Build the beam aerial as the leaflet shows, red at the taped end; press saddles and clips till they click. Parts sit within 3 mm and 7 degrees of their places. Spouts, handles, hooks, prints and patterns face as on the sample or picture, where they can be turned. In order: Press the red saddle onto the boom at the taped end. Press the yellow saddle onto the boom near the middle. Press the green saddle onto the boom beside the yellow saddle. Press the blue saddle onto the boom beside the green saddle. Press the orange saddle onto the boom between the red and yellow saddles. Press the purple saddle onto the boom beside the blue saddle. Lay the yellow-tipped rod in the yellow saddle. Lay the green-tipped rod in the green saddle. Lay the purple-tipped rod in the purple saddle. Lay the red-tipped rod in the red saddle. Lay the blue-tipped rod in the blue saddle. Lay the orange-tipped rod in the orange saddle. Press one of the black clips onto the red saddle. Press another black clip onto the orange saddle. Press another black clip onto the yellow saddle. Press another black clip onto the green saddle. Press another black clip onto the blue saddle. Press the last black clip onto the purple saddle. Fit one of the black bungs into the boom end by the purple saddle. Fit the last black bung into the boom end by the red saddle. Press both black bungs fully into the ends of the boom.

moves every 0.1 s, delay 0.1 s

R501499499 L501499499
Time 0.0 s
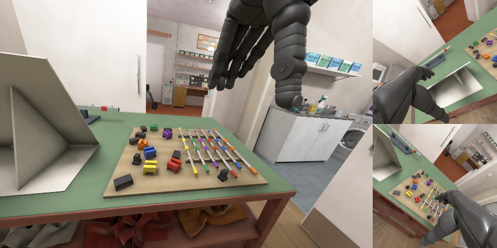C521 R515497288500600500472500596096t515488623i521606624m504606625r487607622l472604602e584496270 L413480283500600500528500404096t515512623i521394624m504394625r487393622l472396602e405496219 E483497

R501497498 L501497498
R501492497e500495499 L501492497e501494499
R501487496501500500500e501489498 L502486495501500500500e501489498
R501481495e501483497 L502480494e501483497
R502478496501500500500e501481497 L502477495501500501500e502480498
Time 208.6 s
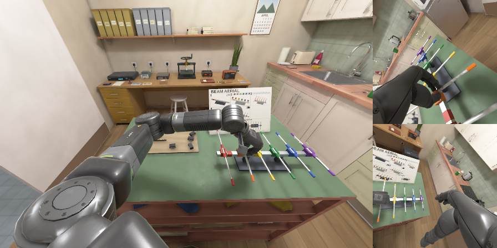C538 R593505295500600500561500579096t515488623i521606624m504606625r487607622l472604602e608504220 L562605339500597523400499506006t515465624i524445625m506443626r490457556l478458551e463571344 E538536

L499505499
L499501499
hold
hold
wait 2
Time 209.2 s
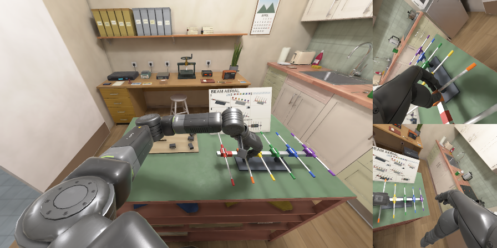C538 R593505295500600500561500579096t515488623i521606624m504606625r487607622l472604602e608504220 L562606339500597523400499506006t515465624i524445625m506443626r490457556l478458551e463572344 E538536

L498499500
hold
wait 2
L500504499501498499500
L500510498501497499500
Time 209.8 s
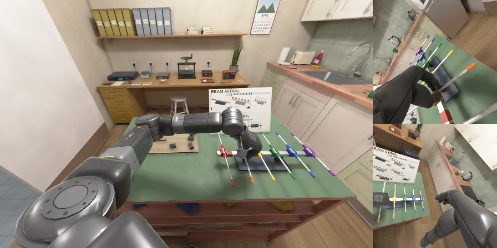C538 R593505295500600500561500579096t515488623i521606624m504606625r487607622l472604602e608504220 L562607339500597523400499505006t515465624i524445625m506443626r490457556l478458551e462572344 E538536

L499512498
L499509499
L499505500
L500502500
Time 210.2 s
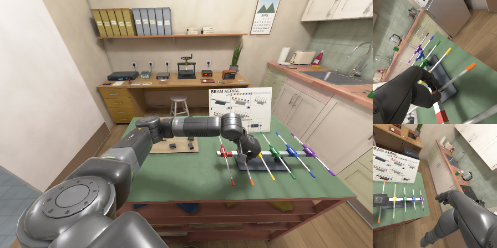C538 R593505295500600500561500579096t515488623i521606624m504606625r487607622l472604602e608504220 L562611339500597524400500503006t515465624i524445625m506443626r490457556l478458551e462575343 E538536

L500500501499500500500
L500499501497500500500
L499498502492500500500
L499498502489500500500e497497501
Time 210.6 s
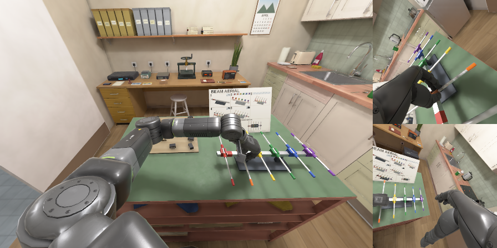C538 R593505295500600500561500579096t515488623i521606624m504606625r487607622l472604602e608504220 L562611340500598519400500503006t515465624i524445625m506443626r490457556l478458551e462575343 E538536

L499498503487500500500
L500498502489500500500
L500498501493500500500
hold
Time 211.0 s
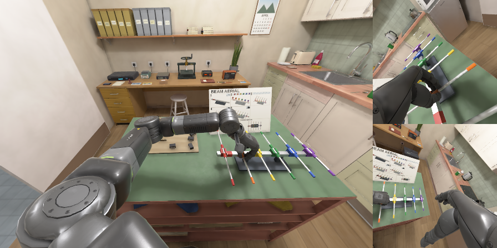C538 R593505295500600500561500579096t515488623i521606624m504606625r487607622l472604602e608504220 L562611340500600505400500503006t515465624i524445625m506443626r490457556l478458551e461574343 E538536

L499499499
hold
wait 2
Lt501487495i498506498m499508496
L500498499t500495499i499502500m500503499
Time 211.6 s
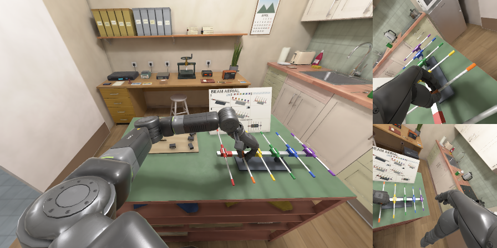C538 R593505295500600500561500579096t515488623i521606624m504606625r487607622l472604602e608504220 L562611340500600504400500503006t515465624i524445625m506443626r490457556l478458551e461574343 E538536

Lt500501500i500499500m500499500
Lt500501500m500499500
Lt500501500i500498500m500498500
Lt500502500i500497500m500498500
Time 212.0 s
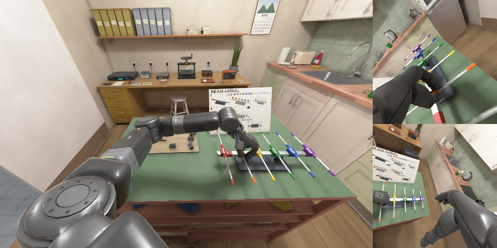C538 R593505295500600500561500579096t515488623i521606624m504606625r487607622l472604602e608504220 L562611340500600504400500503010t515467625i524443625m506441626r490457556l478458551e461574343 E538536

Lt500505500i500494500m500493500r500501501l500501501
Lt500506500i500492500m500492499r500500503
Lm500495499r500501504l500501504
Lr500503505l501503505
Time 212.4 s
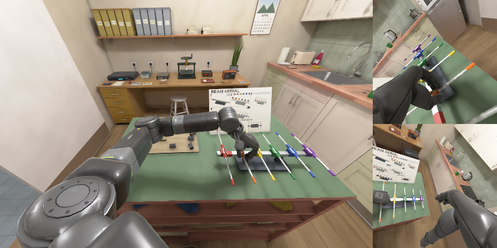C538 R593505295500600500561500579096t515488623i521606624m504606625r487607622l472604602e608504220 L562611340500600504400500503023t515473625i524435625m506434625r490458559l478459553e461574343 E538536

Lr500502506l501502505
Ll501501504
Lr500500503
Lr500500502l500500502
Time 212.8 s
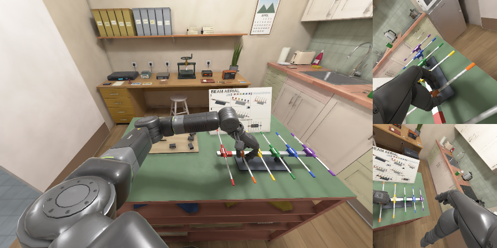C538 R593505295500600500561500579096t515488623i521606624m504606625r487607622l472604602e608504220 L562611340500600504400500503024t515473625i524434626m506434625r490460566l479461559e461574343 E538536

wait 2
Lt500499500
L498494500t500505500i499494500m500494500
L497487501t500511500i499489500m500489500
L491479506t500511500i500489500m500489500
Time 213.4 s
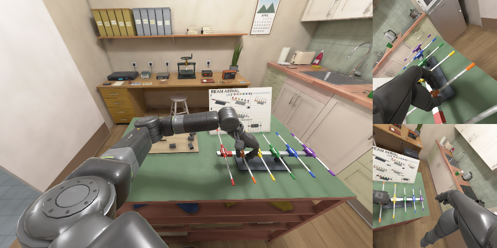C538 R593505295500600500561500579096t515488623i521606624m504606625r487607622l472604602e608504220 L561608341500600504400500503039t515480625i523426626m506426625r490460566l478461559e461573344 E538536

L482475513499501500500
L471478523499503500500
L462486531499504500500
L456494536499504500500
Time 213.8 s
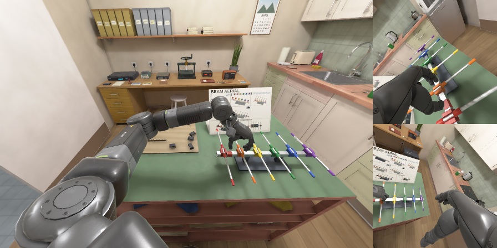C538 R593505295500600500561500579096t515488623i521606624m504606625r487607622l472604602e608504220 L552601348501600504400500506048t515484625i524422626m506421625r490460566l478461559e452570344 E538536

L454501538499504501500
L455504537499505501500
L456506536499505500500e471496495
L456506536499504500500
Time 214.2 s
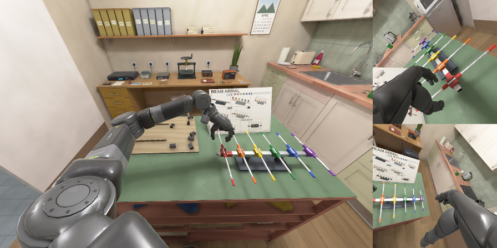C538 R593505295500600500561500579096t515488623i521606624m504606625r487607622l472604602e609504220 L534602363500600502401500513048t515485625i524422626m506421625r490460566l478461559e439569342 E538536

L455506537500504500500
L455507537500504500500
L456509536500505501500
L459514533499504501500
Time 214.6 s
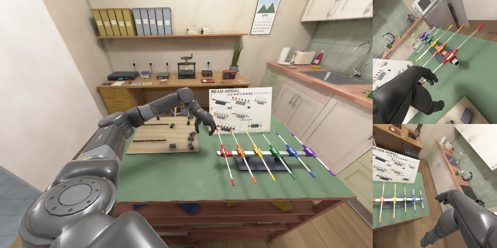C538 R593505295500600500561500579096t515488623i521606624m504606625r487607622l472604602e609504220 L514606380500600501402500519048t515485625i524422626m506421625r490460566l478461559e432568340 E538536

L464518529499504501500
L472521522500503500500
L482521514500503500500
L490518507
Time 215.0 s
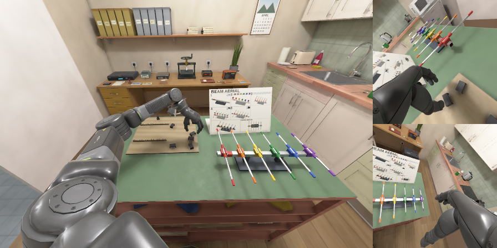C538 R593505295500600500561500579096t515488623i521606624m504606625r487607622l472604602e609504220 L504615388501600500403501523048t515485625i524422626m506421625r490460566l478461559e431571339 E538536

L496513502
L499508500
hold
hold
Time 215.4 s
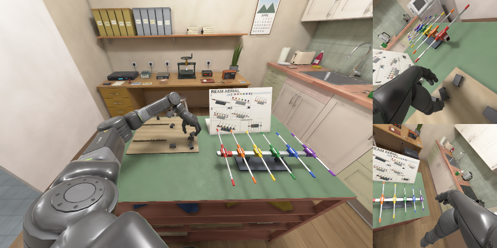C538 R593505295500600500561500579096t515488623i521606624m504606625r487607622l472604602e609504220 L503618389500600500403500523048t515485625i524422626m506421625r490460566l478461559e431572339 E538536

L501499499
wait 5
L500498498
hold
hold
L501500499
L501505499e500499500
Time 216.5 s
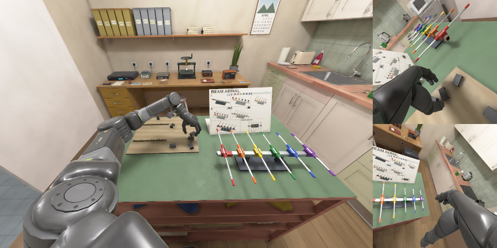C538 R593505295500600500561500579096t515488623i521606624m504606625r487607622l472604602e609504220 L504619389500600500403500523048t515485625i524422626m506421625r490460566l478461559e431572339 E538536

L501511499
L500517499
L501519498
L501516498
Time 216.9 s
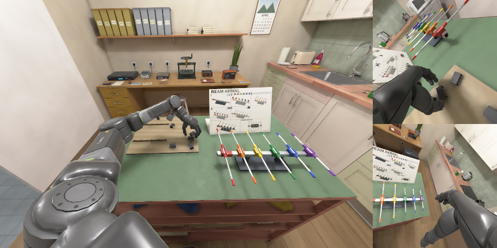C538 R593505295500600500561500579096t515488623i521606624m504606625r487607622l472604602e609504220 L504625389500600500403500523048t515485625i524422626m506421625r490460566l478461559e432574339 E538536

L500510498
L500504499
L500500499t500494500i500503500m500503500
L500499499t500492500i500505500m500505500
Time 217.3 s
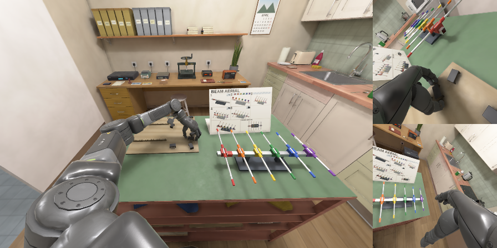C538 R593505295500600500561500579096t515488623i521606624m504606625r487607622l472604602e609504220 L504628389500600500403500523046t515483625i524422626m506422625r490460566l478461559e432575339 E538536

Li500506500m500505500
L500500499t500495500i500506500m500505500
Lt500495500i500506500m500505500
Lt500495500i500506500m500505500
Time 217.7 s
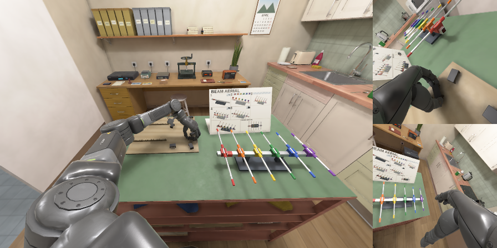C538 R593505295500600500561500579096t515488623i521606624m504606625r487607622l472604602e609504220 L504628389500600500403500523033t515476625i524429626m506428626r490460566l478461559e432575339 E538536

Lt500496499i499502499m500501499
Lt501489497i499504498m500504498r500500498l501500499
Lt502483495i499507498m500506497r500500497l501500497
Lt502482495i499509498m499508498
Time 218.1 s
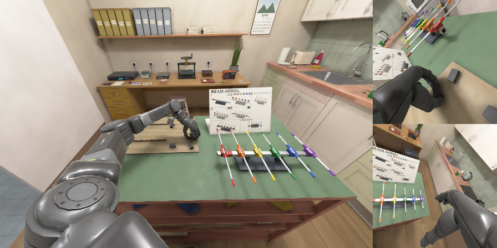C538 R593505295500600500561500579096t515488623i521606624m504606625r487607622l472604602e609504220 L504628389500600500403500523031t515475624i524429625m507429625r490460564l479461558e432575339 E538536

Lr500500497l501500497
Lr500500497
L500494498i499510498l501499498
L500487498r500500497l500500498
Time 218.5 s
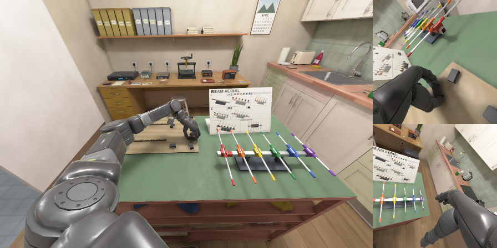C538 R593505295500600500561500579096t515488623i521606624m504606625r487607622l472604602e609504220 L504628388500600500403500523030t515474624i524429625m506429625r491460561l480461555e432575339 E538536

L501475498
L502463497500499500500r500499497l500500498
L507455492500497500500
L513450485500496500500
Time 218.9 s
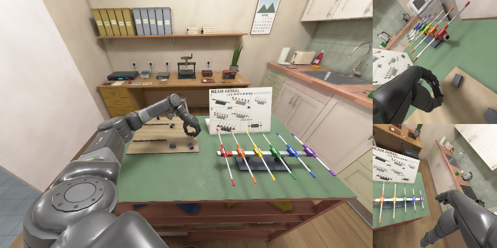C538 R593505295500600500561500579096t515488623i521606624m504606625r487607622l472604602e609504220 L505616387500600500402500522030t515474624i524430625m506429625r491459558l479461553e431571339 E538536

L521453476500495500500r499499499l500499499e495483502
L528461469500494500500
L534473462500494500500
L538484458500494500500t501484495r500499499l500499499
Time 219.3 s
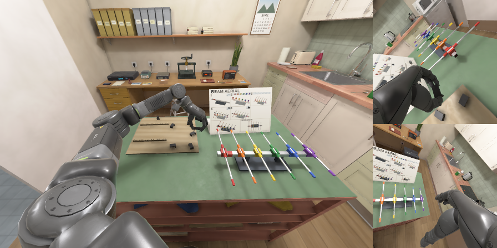C538 R593505295500600500561500579096t515488623i521606624m504606625r487607622l472604602e609504220 L517600375500600500401500513030t515475624i524430625m506429625r490458557l479460552e430566340 E538536

L540492456500494500500
L541497455500494500500
L539500457500494500500
L537502460500495500500e520502505
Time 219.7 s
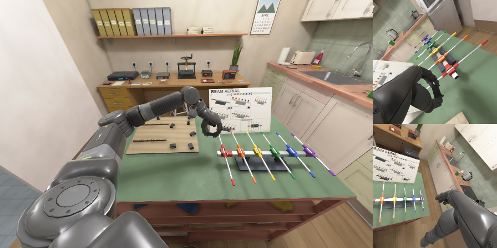C538 R593505295500600500561500579096t515488623i521606624m504606625r487607622l472604602e609504220 L533599358500600500400500505030t515475624i524430625m506429625r490458556l478459551e435567342 E538536

L530505466499496500500
L523507474500497499500
L515509482500497499500
L508509490
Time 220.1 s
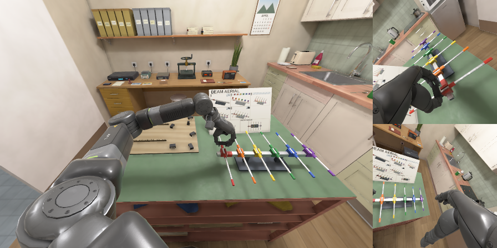C538 R593505295500600500561500579096t515488623i521606624m504606625r487607622l472604602e609504220 L541603349500600500400500501030t515475624i524430625m506429625r490458556l478459551e441569343 E538536

L503507495
L500504498
hold
hold
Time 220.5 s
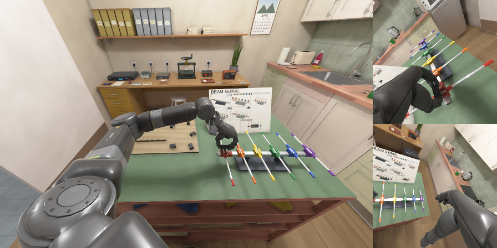C538 R593505295500600500561500579096t515488623i521606624m504606625r487607622l472604602e609504220 L542605349500600500400500501030t515475624i524430625m506429625r490458556l478459551e442570343 E538536

L500499499
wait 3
L500505499
L500512499500501500500
L500515499
L500512499
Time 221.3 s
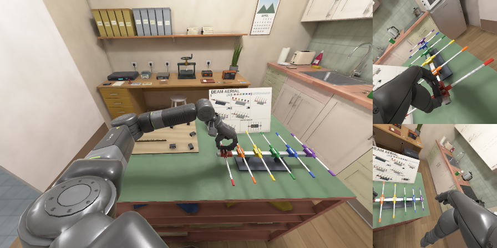C538 R593505295500600500561500579096t515488623i521606624m504606625r487607622l472604602e609504220 L542608349500600500400500501030t515475624i524430625m506429625r490458556l478459551e441572342 E538536

L500507499
hold
hold
hold
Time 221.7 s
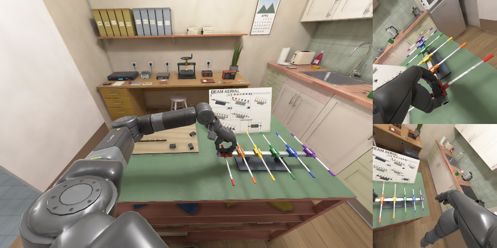C538 R593505295500600500561500579096t515488623i521606624m504606625r487607622l472604602e609504220 L542610349500600500400500502030t515475624i524430625m506430625r490458556l478459551e441573342 E538536

L500502499t501479494i499511497m500510496
L500503499t503466488i498518495m500516494l500500501
L499506499t504459482i497521493m500519492
L499508499l500499500
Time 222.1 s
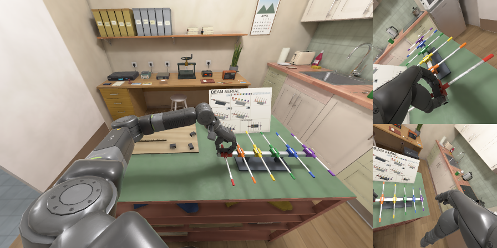C537 R593505295500600500561500579096t515488623i521606624m504606625r487607622l472604602e609504221 L542611349501600500400501502029t515474624i523431625m507430624r490458556l478459552e441573342 E538536

L499510499
L500510499
L500511500
Lt506459482m498519493r500499500
hold
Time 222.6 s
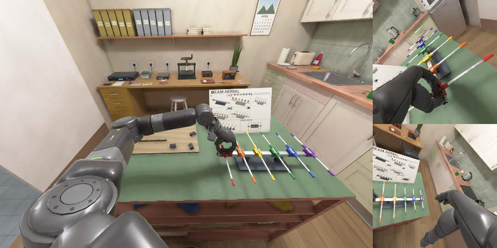C537 R593505295500600500561500579096t515488623i521606624m504606625r487607622l472604602e609504221 L542611349501600501400501501028t514474624i523431625m506431624r490457556l478458551e442573343 E538536

hold
L500504500t502478493i499511497m500510497
L500499500t501500500i501500500m501500500
L500498500t500501500i500499500m501499500r500501500
Lt500501500i500499500m500499500
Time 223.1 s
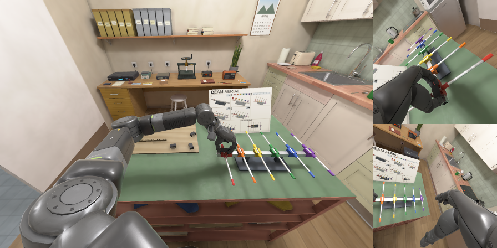C538 R593505295500600500561500579096t515488623i521606624m504606625r487607622l472604602e609504220 L542611349500600500400500502032t515476624i524430625m507429625r490457556l478458551e441573342 E538536

Lt500501500i499498500m500498500
Lt500502500i500497500m500498500
Lt500510500i500492500m500492500r500501502l501502502
Lt500508500r500502506l500501503
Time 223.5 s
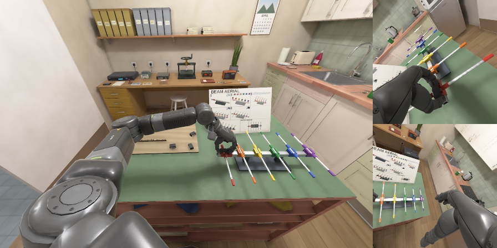C538 R593505295500600500561500579096t515488623i521606624m504606625r487607622l472604602e609504220 L542611349500600500400500502037t515479624i523427625m507427625r490458556l478458551e441573342 E538536

Lt500505500i500497500m500496500l501502505
Ll500501504
Lr500500502
L499497499t500499500r500500502l500500502
